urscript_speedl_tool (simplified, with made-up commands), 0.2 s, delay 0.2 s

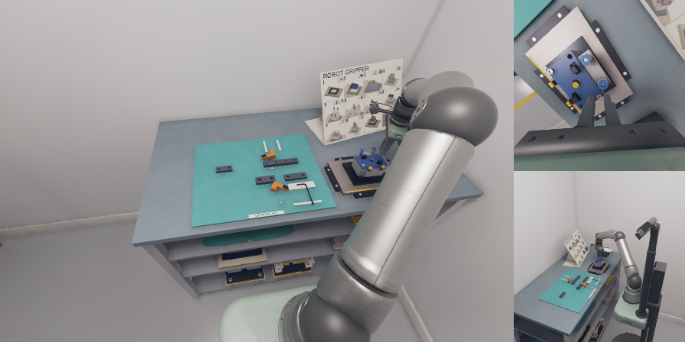R 459 544 582, 0 100 0, 37 0 93, 15. Base. Head -9 49. Camera 660, 0 75 66, 100 0 0

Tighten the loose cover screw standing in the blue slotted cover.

speedl(in_tool([0.001, -0.001, 0.019, 0.00, 0.00, -1.96]), a=5)
rq_move(220)
set_base([0.000, 0.000, 0.00])
set_head([0.00, 0.00])
